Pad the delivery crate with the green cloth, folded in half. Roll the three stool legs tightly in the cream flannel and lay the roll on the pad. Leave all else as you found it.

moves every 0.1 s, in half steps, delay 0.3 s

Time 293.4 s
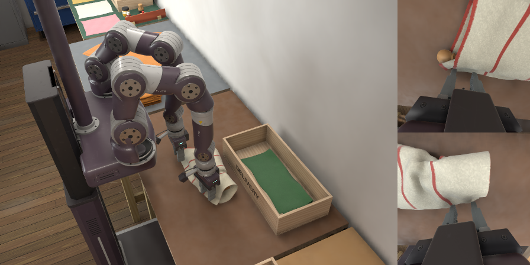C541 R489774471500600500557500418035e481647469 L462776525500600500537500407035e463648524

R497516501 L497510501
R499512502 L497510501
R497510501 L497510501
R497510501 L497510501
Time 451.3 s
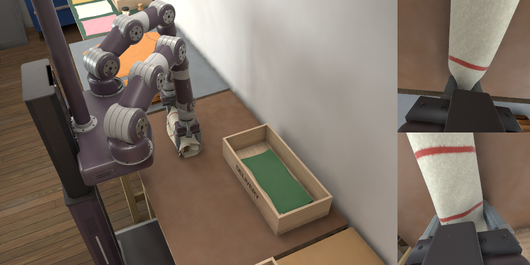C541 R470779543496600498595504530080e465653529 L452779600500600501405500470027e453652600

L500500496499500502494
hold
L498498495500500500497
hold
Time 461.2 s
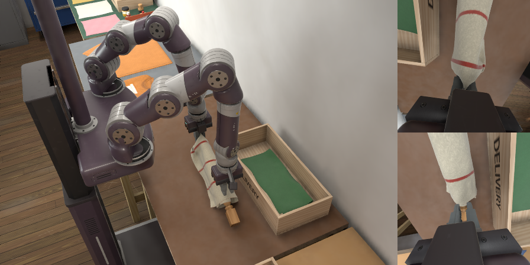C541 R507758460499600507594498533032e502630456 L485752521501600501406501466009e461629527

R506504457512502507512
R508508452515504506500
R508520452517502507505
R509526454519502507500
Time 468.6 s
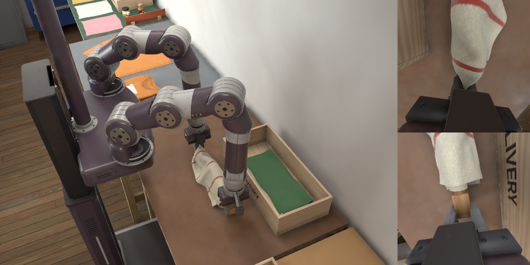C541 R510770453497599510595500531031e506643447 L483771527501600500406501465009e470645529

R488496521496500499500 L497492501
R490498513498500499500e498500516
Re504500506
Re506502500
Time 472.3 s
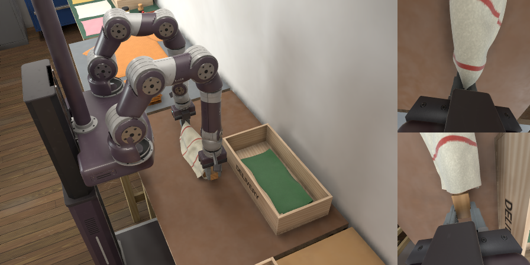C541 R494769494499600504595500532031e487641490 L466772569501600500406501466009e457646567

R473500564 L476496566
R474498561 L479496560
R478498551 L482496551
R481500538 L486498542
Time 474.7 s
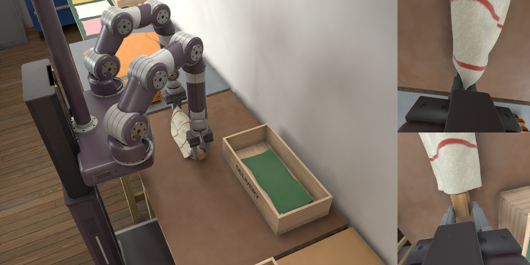C541 R483769519499600504595500532036e479642511 L457772594501600500406501465009e449646587

R499498497500500500510
R500488496
R498474495500500500503
R493462497
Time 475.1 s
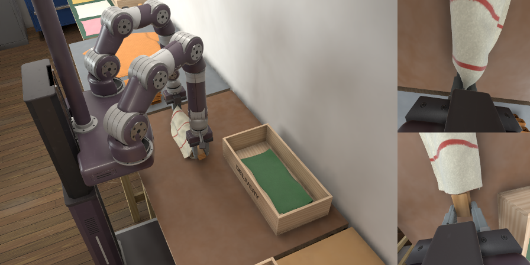C541 R483769519499600504595500532036e479642511 L457772594501600500406501465009e449646587

R485456501498500499495
R469464507
R456478515496498499495
R445486519494498498500
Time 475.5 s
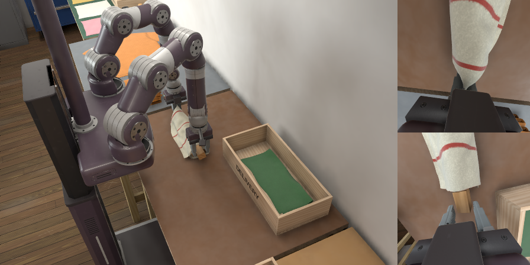C541 R483763519499600504595500532040e477635511 L457772594501600500406501465009e449646587

R445490519
R464496510497500501500
R487500501
R498502495500500500500
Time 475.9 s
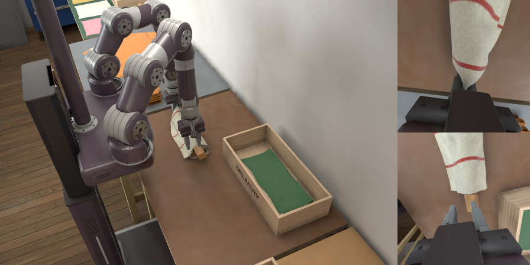C541 R473758524500600501594499533035e467631515 L457772594501600500406501465009e449646587

R500500496
L497496497
hold
hold
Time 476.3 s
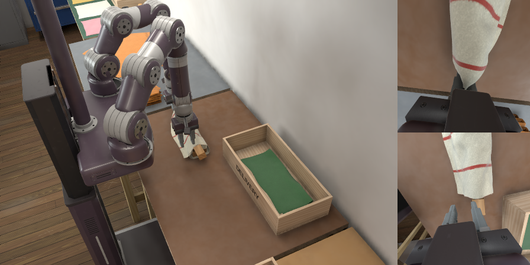C541 R471758525500600500594500533035e466631516 L457772594501600500406501465009e449646587

hold
hold
hold
hold
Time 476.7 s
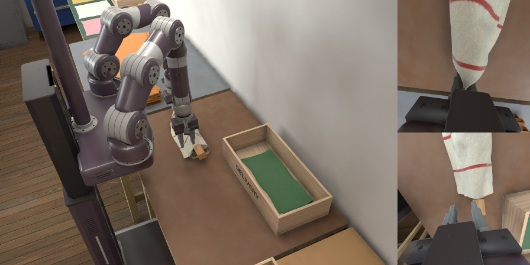C541 R471758525500600500594500533035e466631516 L457772594501600500406501465009e449645587

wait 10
R496500500500524500500
R493500502500546500500
R490500503500554500500
R490502503502556501503
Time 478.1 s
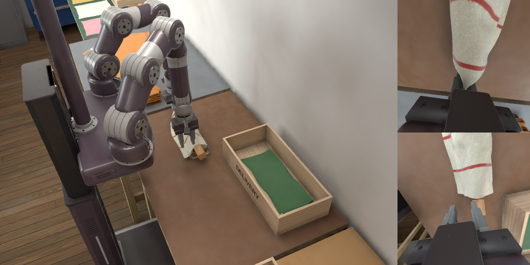C541 R471758525500600500595500531035e466631516 L457772594501600500406501465009e449645587

R490502503502556501500
R490502503500554500500
R490502503500554500500
R490500503502554501500
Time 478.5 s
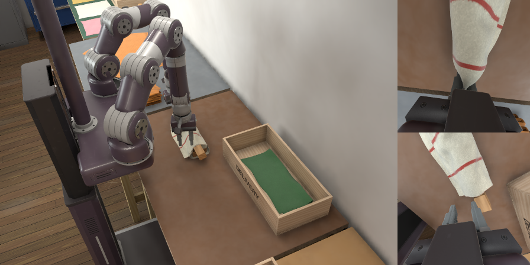C541 R469758526500600500600500490038e464631517 L457772594501600500406501465009e449645587

R491500501502554501500
R491502501500554500500
R491502501500554500503
R490502503500554500500
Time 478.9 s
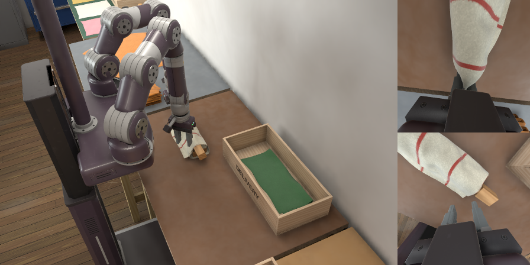C541 R467759527500600500587500451038e463632518 L457772594501600500406501465009e449645587

R490502503500556500500
R492502503500554500500
R495512502501544498500
R497524501501530498500
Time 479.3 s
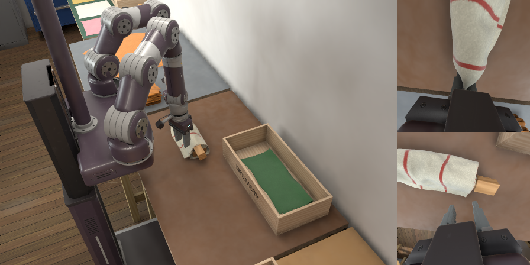C541 R466759528500600500560500420041e461633519 L457772594501600500406501465009e449645587

R501540503500516500500
R502546501
R503530499
R501508498
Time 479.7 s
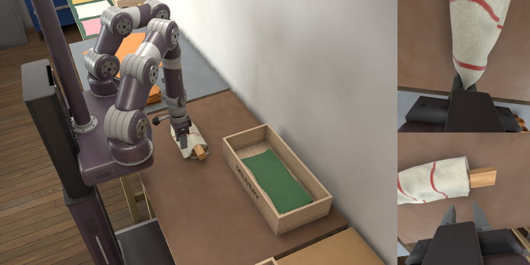C541 R465764529500600500534500406041e462638523 L457772594501600500406501465009e449645587

hold
hold
hold
hold
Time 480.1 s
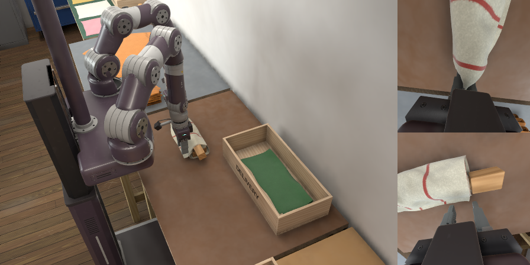C541 R465769529500600499533499406041e463642523 L457772594501600500406501465009e449645587

R501500498
R502500494
R502498494
hold
hold
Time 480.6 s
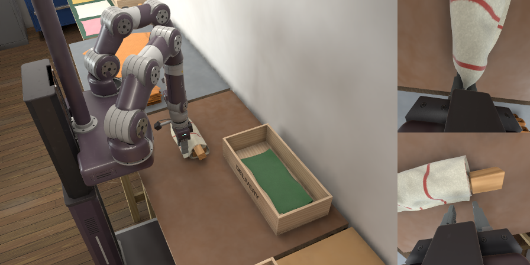C541 R465769529500600500533500406041e463642523 L457772594501600500406501465009e449645587

R499522497
R499544497
R499544497
R500534500
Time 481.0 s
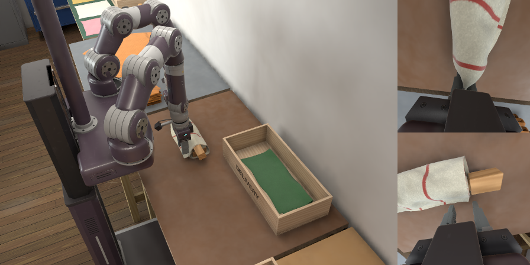C541 R466770529500600500533500406041e463644524 L457772594501600500406501465009e449645587

R499524497
R499514497
R499510497
R499510497
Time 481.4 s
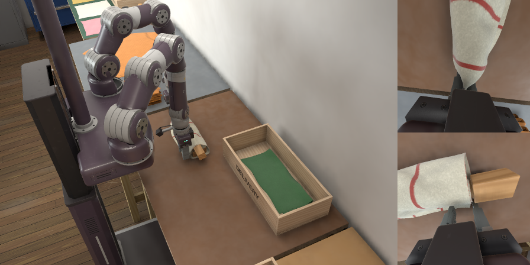C541 R466779529500600499533499406041e465652526 L457772594501600500406501465009e449645587

hold
hold
hold
R498508499498500499494
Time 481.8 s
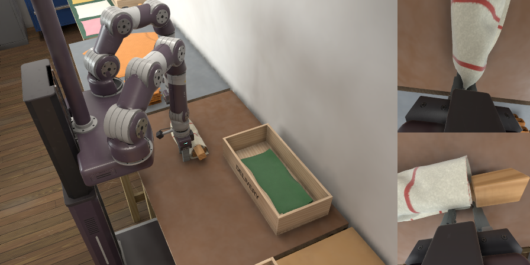C541 R466780529500600500533500406041e465653526 L457772594501600500406501465009e449645587

R497508501
R497508503497500501488
R495508502
R495508502497500501494
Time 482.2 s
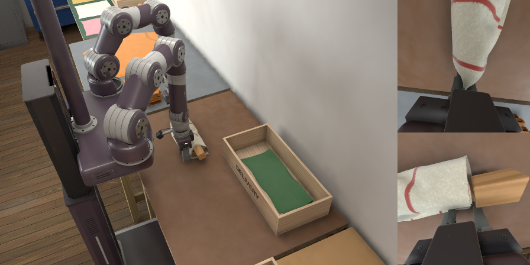C541 R466780530501600501533501406035e464653526 L457772594501600500406501465009e449646587

R494508504
R495508502500500500495
R495508502
R495508502497500501494
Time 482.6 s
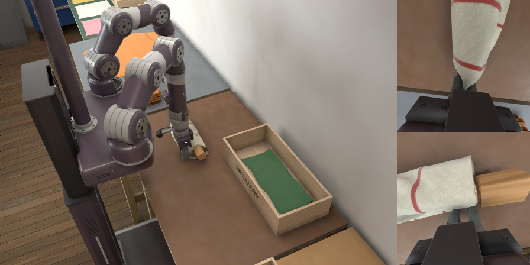C541 R465780531500600500533500406022e463653527 L457772594501600500406501465009e449646587

R494508504
R495508502497498501497
R497508503
R497508503499500502495
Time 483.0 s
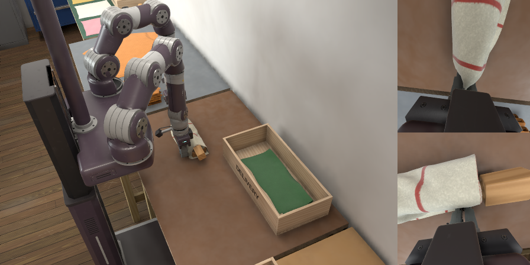C541 R465780532501600500533500406011e463653527 L457772594501600500406501465009e449645587

R496508505
R497508503
R497508501500500500500
hold
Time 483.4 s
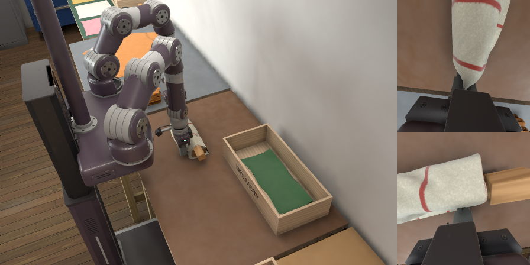C541 R464780533500600500533500406002e462653528 L457772594501600500406501465009e449645587

hold
hold
R498490499
R500470500
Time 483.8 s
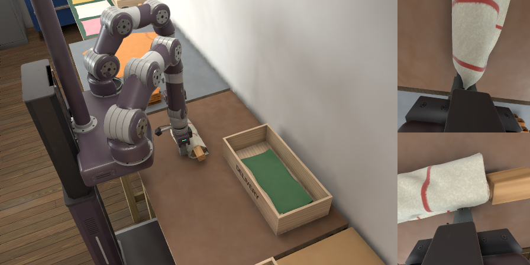C541 R464780534500600500533500406002e462653528 L457772594501600500406501465009e449645587

R504454501
R508444501501500498500
R511440504500500496500
R515440506500500494500
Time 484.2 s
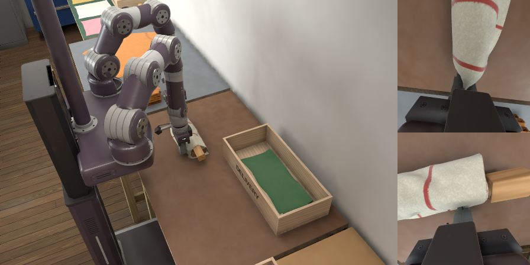C541 R464776534500600500533500406002e461648526 L457772594501600500406501465009e449645587

R522440511
R527442513500500494500
R532450517500500494500
R540456520503500493500
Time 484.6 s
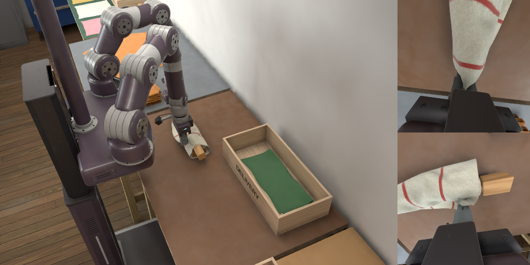C541 R467764536503600501534500406002e460636520 L457772594501600500406501465009e449645587

R547468523
R553480525501500496500
R556496528
R559508530
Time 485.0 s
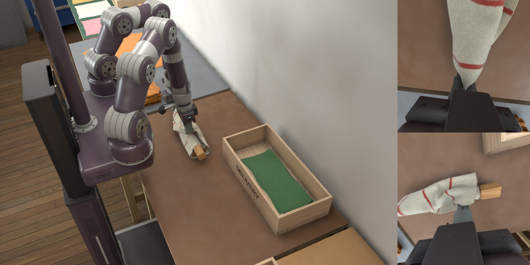C541 R475753540507600503533500406002e461630516 L457772594501600500406501465009e449645587

R559516530
R554522527
R548530525501500496500
R544534526502500494500
